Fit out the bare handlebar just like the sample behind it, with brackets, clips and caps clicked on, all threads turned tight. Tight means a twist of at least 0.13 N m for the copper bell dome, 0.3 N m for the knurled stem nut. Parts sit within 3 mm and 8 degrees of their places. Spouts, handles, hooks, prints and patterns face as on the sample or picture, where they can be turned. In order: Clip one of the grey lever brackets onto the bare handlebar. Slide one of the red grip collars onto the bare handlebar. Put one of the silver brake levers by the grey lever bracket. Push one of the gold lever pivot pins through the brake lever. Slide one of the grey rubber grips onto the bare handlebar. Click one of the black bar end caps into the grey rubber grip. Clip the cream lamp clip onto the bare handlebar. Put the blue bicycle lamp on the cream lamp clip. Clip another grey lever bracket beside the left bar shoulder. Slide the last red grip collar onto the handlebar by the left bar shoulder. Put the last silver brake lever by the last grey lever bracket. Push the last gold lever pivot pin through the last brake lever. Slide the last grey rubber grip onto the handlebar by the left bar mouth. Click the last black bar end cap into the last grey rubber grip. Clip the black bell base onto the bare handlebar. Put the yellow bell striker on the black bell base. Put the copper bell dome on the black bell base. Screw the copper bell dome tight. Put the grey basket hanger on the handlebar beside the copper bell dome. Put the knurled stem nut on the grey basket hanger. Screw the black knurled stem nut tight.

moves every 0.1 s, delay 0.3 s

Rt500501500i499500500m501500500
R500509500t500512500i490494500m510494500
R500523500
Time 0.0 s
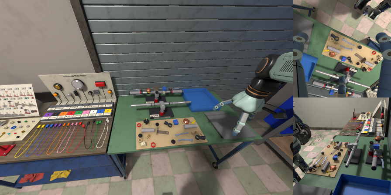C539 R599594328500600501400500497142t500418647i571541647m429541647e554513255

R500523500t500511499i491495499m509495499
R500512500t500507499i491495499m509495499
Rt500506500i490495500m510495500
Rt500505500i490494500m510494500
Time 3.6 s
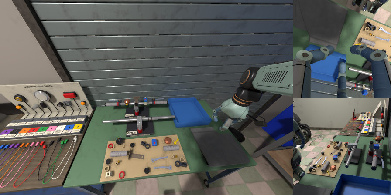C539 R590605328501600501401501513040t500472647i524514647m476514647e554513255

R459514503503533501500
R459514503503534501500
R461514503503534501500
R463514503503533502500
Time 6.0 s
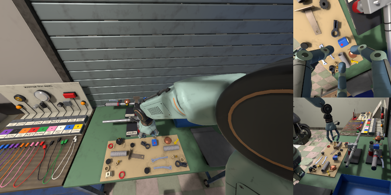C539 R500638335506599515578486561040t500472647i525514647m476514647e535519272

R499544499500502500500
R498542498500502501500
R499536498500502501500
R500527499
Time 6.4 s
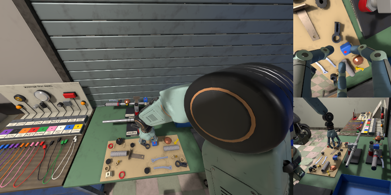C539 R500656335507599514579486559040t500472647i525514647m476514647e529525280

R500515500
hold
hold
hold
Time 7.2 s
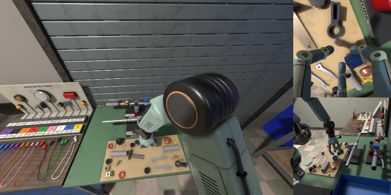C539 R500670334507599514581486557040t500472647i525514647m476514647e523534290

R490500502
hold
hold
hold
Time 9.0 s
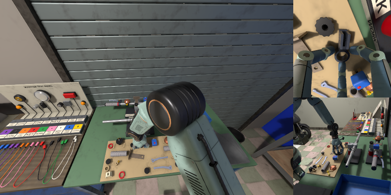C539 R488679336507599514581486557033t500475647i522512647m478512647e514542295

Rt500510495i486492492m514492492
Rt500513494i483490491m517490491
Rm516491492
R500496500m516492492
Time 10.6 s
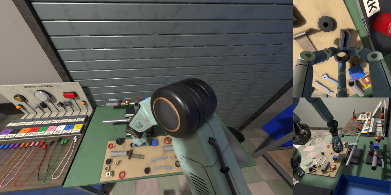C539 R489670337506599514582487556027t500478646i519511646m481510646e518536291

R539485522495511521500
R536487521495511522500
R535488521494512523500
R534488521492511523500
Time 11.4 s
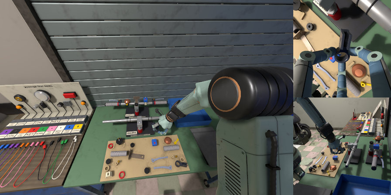C539 R519654354454588507586543527027t500478646i518511646m481510646e549531294

R532490519487507522500
R534490520486506522500
R534490520485506521500
R537494521484505522500
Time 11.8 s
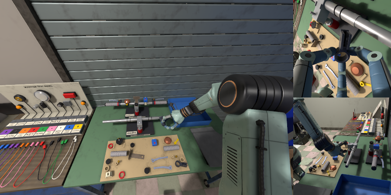C539 R532648362428569502569572507027t500478646i519511646m481510646e563541303

R539500523484503522500
R539515524484502521500
R536529524484502519500
R523531523488501514500
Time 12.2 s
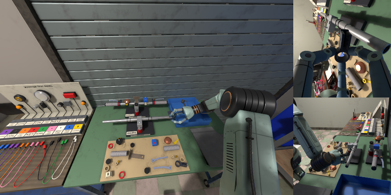C539 R547643371410543497543589484027t500478646i519511646m481510646e578559313

R510526522493500509500
R500515514497500504500
R497507506
hold
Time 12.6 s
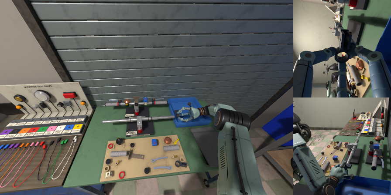C539 R562651380402516492518591464027t500478646i519511646m481511646e589594320

hold
hold
hold
hold
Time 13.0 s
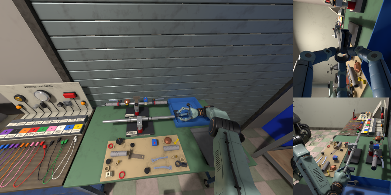C539 R562655384401512491515591461027t500478646i519511646m481511646e590606321

R499500500
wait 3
R494501497500501496500
R488503493501501491500
R489502493501501493500
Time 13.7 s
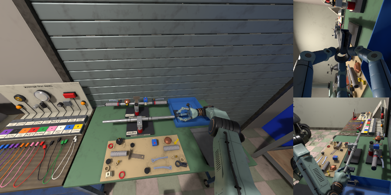C539 R562655384401512492515591461027t500478646i519511646m481511646e590606321

R494501497
R498502500500500499500
R498504500500499500500
R498503500500499505500
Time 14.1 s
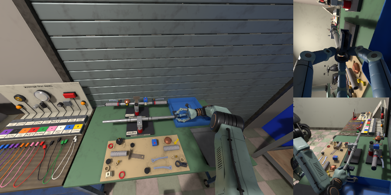C539 R559656382402520493521590462027t500478646i519511646m481511646e588595322

R499502500499500508500
R498501500499500506500
R495500499
hold
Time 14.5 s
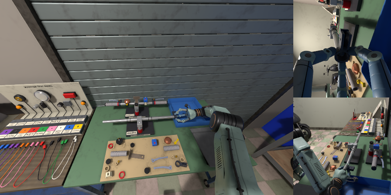C539 R558657382402520493521590462027t500478646i519510646m481510646e588597322

hold
hold
hold
hold
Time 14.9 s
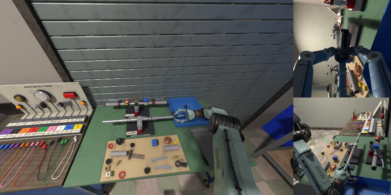C539 R556657382401513493515591461027t500478646i519510646m482510646e587600322

R494500500
R487501500499499499500
R483501499498499498500
R482500498499499498500
R482502497499499498500
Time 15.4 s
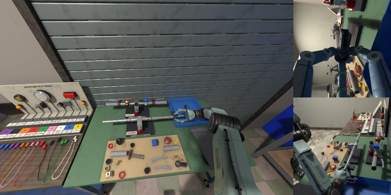C539 R555657382401513493515591461027t500478646i519510646m482510646e587599322

R483504497
R490504497
Rt500514494i485493492m514494493
hold
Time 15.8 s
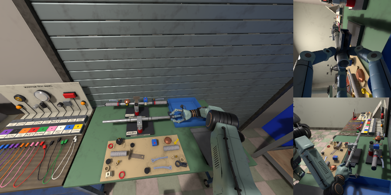C539 R549657382402515491517590460027t500478646i519510646m481510646e583595324

hold
R494503499499499497500t500508497i492497497m507497497
R490502498500498495500t500499500i500500501m501500500
R489501498501496492500t500498500i502501500m498501500
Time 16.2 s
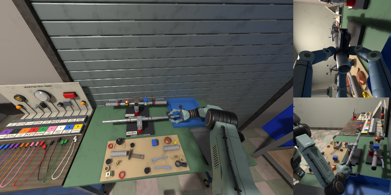C539 R545658381402516491518590460027t500476646i519508646m482509646e581593324

R490500499502495489500m499502500
R489498500503494487500
R489498500503494487500
R489498499503494487500
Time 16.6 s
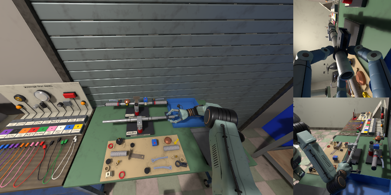C539 R542658381404525488528588462032t500472647i520509646m481509646e579590324

R489497499503494487500t500503499
R490497500503495488500
R490498500502496489500t500504499
R494500499501497493500
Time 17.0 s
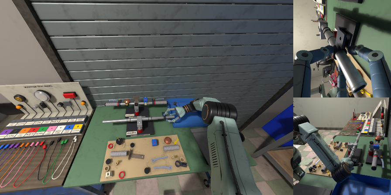C539 R538657380412543481547583469033t500472647i521510646m480510646e573582324

hold
hold
R494501499501500500500t500501500i496500501m503499501
R488501498t500500501
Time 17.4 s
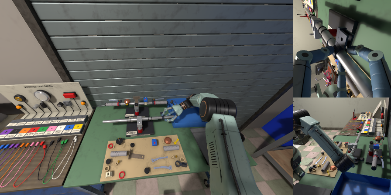C539 R535657380419554479558577473032t500473646i521510646m480510646e569575323

R487501498t500499500i495500500m504499500
R489501498501500500500i495498500m505498500
R490501498i495497500m505498500
R490501498501500500500i500499500m504498500
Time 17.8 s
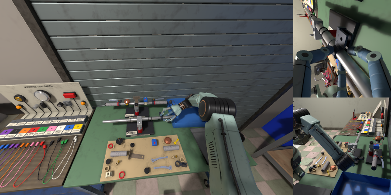C539 R532657380419555479559577474030t500471647i518510647m482510647e567574323

R491501499501500500500i500500499m505497500
R492500499501500500500t500502499i496497498m502498499
R494500499t500505499i491495497m505496497
hold
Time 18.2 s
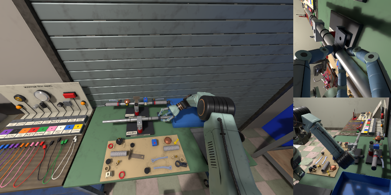C539 R528657379419555480558577475027t500470647i516509648m486508647e565572323

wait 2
R494501499m505494497
R491501499
R489501499
R487501498
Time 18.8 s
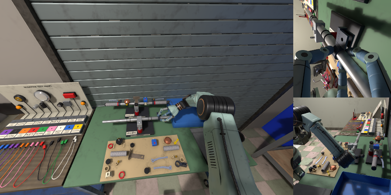C539 R526657379419555480558578476025t500472646i515510648m487509647e564571322

R487501498i493494496m505494497
hold
hold
hold
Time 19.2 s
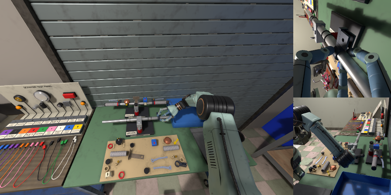C539 R525657379419555481559577476025t500473646i515511648m488511646e563571322

R495503499
R500503499
R500502499
Ri493495497m504495498
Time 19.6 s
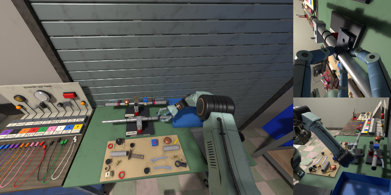C539 R525657379419555481559577476025t500474645i515512647m488512646e563571322

hold
hold
R500500500
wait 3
R500500500500500500500
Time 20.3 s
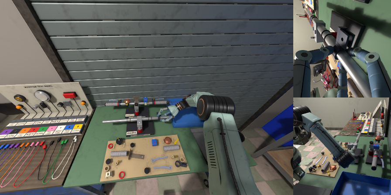C539 R526657379419555480558578476026t500472646i516510647m487510646e564571322

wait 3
Rt500503499i495497498m504498499
Rt500501500i499499500m501499500
Rt500499500i501501500m499501500
Rt500496500i503502499m497502499
Rt500494500i505503499m494503499
Rt500491500i512506499m486507500
Rt500495500i510505499m488505500
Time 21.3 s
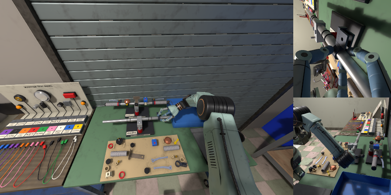C539 R527657379418554480558578476027t500471646i516511648m487510647e564572323

Rt500501500i507503500m491503501
R502498501t500505500i502501500
R510493503t500505500
R519488504
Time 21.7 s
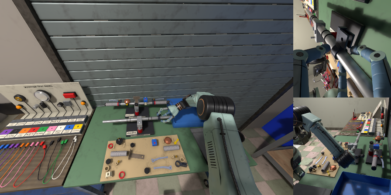C539 R527657379419555480558578476047t500463646i525515647m476515646e564572323

R523485505
R521485505
R513491504
hold
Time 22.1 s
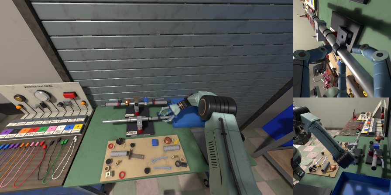C539 R531654380419555480558578476047t500468646i527516647m473516647e566571322

hold
hold
Rt500497502i503501501m497502501
Rt500484505i514508504m486508504
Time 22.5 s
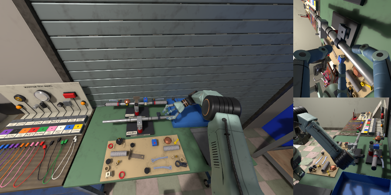C539 R537650382419555480558578476047t500469646i527516647m473516647e569571322

Rt500470504i529517503m471517503
Rt500458499i537521499m463521499
Rt500467496i531518496m469518496
Rt500479496
Rt500490497
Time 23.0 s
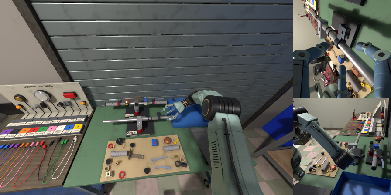C539 R536650382419555480558578476077t500453651i540523651m460523651e569572322

hold
hold
R499499498501500500500t500501500i499499500m501500500
R494493492503498499500t500514500i490494500m510494500
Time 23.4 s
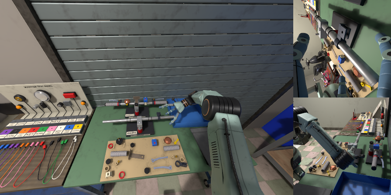C539 R536650382419555480558578476142t500419647i570541647m430541647e569572322

R488486486506497498500
R482482479509495497500t500511500i491495500m509495500
R479480475511493496500t500507500i491495499m508495499
R476483471513492495500t500505500i491495499m509495499
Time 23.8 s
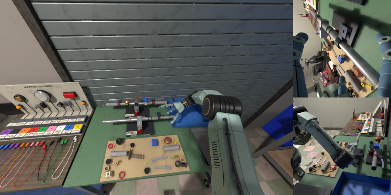C539 R536650381419555481558578477142t500418646i570540647m430541647e568568320

R473489469514490494500t500505500i491495500m509495500
R473497468515489494500t500505500i490494500m510494500
R473504468516488493500t500507500i489494500m511494500
R474509468516487493500t500508500i490494500m510494500
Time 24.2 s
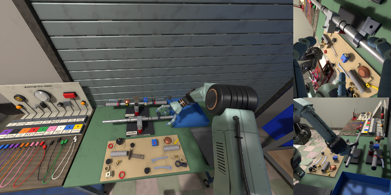C539 R527642370424563483564577496112t500435647i555532647m445532647e561551312

R474511469516485492500t500508500i490494498m510494498
R475511470516485492500t500508500i490494493m510494493
R475511471515484491500t500508500i490494490m510494490
R475511471514484491500t500508500i489494488m511494488
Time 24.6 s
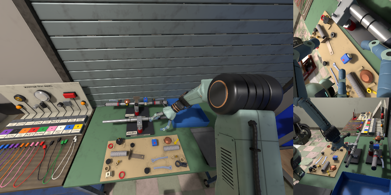C539 R515643356434574487569567526089t500442647i543525646m457525647e553537301

R475510471514483491500t500512494i496498494m504498494
R475510471514483491500t500512491i496498496m504498496
R476511472513483491500t500511488m502499498
R475511472512482490500t500510493i498499498
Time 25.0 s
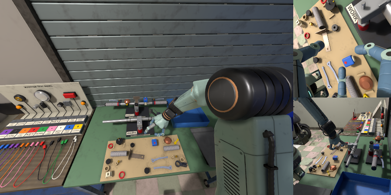C539 R504648344446584491567549556062t500452647i530517637m470518637e545530292

R475511472510482490500t500508500i492495496m508495496
R475511471510482490500t500499502i499499500m500499500
R475512469510481490500t500500497
R474512469509481489500t500500496i501501501m499501501
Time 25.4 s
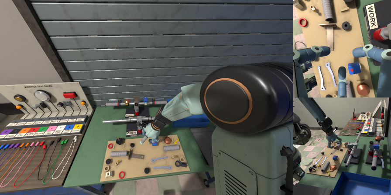C539 R494653331461592497554526580047t500467635i527516633m474516633e537526285

R473512469507481489500t500505497i494496497m507497497
R473512470506482490500t500499499i501501500m499501500
R473512469506482490500t500500499
R474512469505484491500
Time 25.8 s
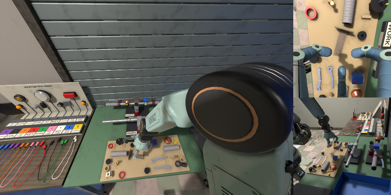C539 R484658320474597501535508593043t500469635i525514632m475514632e528525280

R474512470504486492500
R475513472503488493500
R478513475502490494500
R485515481501493496500
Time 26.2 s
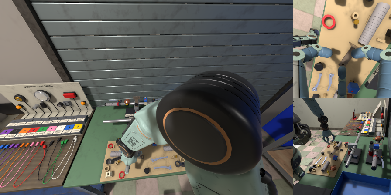C539 R471664305490599506507494600043t500470633i525515632m475515632e516527276

R492515489500496498500
R496509496
R499503499
R500500500500500500500
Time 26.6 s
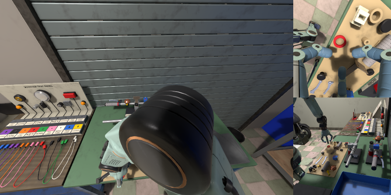C539 R462670294498600509491491599044t500470633i525515632m474515632e505532273

hold
hold
hold
hold
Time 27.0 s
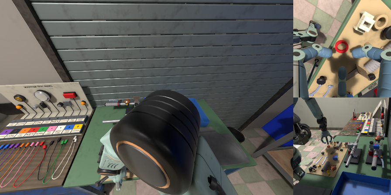C539 R461672293499600509489491599044t500470633i525515632m474515632e502534274

R501500501
hold
R501500500
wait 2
R499504500500511500500
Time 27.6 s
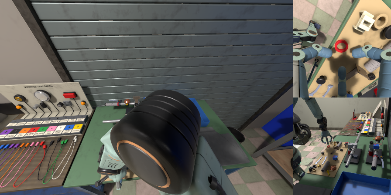C539 R462672293499600509489491599044t500470633i525515632m474515632e502534274

R498510501500521499500
R497517501500519499500
R498522500500513500500
R499522500
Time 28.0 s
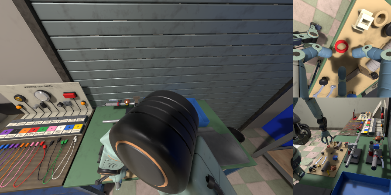C539 R462673293499600509495491600044t500470633i525515632m474515632e502534274

R500517500500502500500
R500510500
hold
hold
